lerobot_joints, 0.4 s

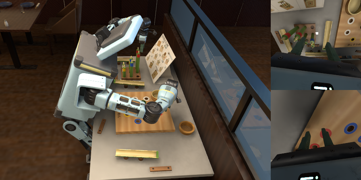R joints 100 20 -86 83 -101 88 -73, 535 -77 84, 0 0 -100, -70 -71 0, 36. L joints 127 72 -78 119 107 -109 36, 383 355 315, 0 -1 -100, -25 -97 1, 64. Torso joints 440. Base. Camera 169 -1192 1193, 9 76 -64, 100 -7 5
{"right_j1.pos": 100.5, "right_j2.pos": 19.7, "right_j3.pos": -86.3, "right_j4.pos": 82.9, "right_j5.pos": -101.4, "right_j6.pos": 88.3, "right_j7.pos": -72.6, "right_grip.pos": 33, "left_j1.pos": 126.6, "left_j2.pos": 72.0, "left_j3.pos": -78.0, "left_j4.pos": 119.1, "left_j5.pos": 107.2, "left_j6.pos": -109.2, "left_j7.pos": 36.4, "left_grip.pos": 58, "t1.pos": 440.1, "forward.pos": 0.0, "left.pos": 0.0, "turn_left.pos": 0.0}

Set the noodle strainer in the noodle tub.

{"right_j1.pos": 100.9, "right_j2.pos": 27.7, "right_j3.pos": -85.4, "right_j4.pos": 76.4, "right_j5.pos": -100.2, "right_j6.pos": 86.9, "right_j7.pos": -86.9, "right_grip.pos": 33, "left_j1.pos": 126.6, "left_j2.pos": 72.0, "left_j3.pos": -78.0, "left_j4.pos": 119.1, "left_j5.pos": 107.2, "left_j6.pos": -109.2, "left_j7.pos": 36.4, "left_grip.pos": 58, "t1.pos": 440.1, "forward.pos": 0.0, "left.pos": 0.0, "turn_left.pos": 0.0}
